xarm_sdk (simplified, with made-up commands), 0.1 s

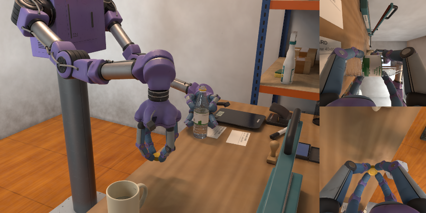R 747 -429 80, -2 1 -100, -89 45 2, 26, tips 0 -22 179, 22 0 178, 0 23 179, -24 0 179. L 765 -93 89, 32 -95 -1, 67 22 71, 80, tips 0 51 178, 49 1 177, -1 -49 177, -49 0 177. Camera 1124 -1132 530, -44 83 -35, 88 47 0
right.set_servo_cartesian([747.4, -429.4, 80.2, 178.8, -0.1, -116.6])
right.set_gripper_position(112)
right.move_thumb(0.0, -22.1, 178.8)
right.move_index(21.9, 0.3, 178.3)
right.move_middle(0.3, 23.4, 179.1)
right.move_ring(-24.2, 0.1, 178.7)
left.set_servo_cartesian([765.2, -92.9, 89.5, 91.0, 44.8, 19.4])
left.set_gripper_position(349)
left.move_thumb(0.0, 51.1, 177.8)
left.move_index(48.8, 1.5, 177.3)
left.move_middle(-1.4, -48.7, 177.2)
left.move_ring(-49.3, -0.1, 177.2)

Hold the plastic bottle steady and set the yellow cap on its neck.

right.set_servo_cartesian([754.3, -394.9, 101.0, 178.1, -0.2, -107.6])
right.set_gripper_position(47)
right.move_thumb(0.0, -12.7, 174.1)
right.move_index(11.4, 1.1, 173.3)
right.move_middle(0.3, 9.0, 171.8)
right.move_ring(-11.4, 0.1, 172.7)
left.set_servo_cartesian([765.1, -92.7, 89.5, 91.0, 44.9, 19.4])
left.set_gripper_position(284)
left.move_thumb(0.0, 38.1, 173.8)
left.move_index(33.8, -7.4, 172.3)
left.move_middle(8.5, -34.7, 173.1)
left.move_ring(-34.3, 11.1, 172.2)
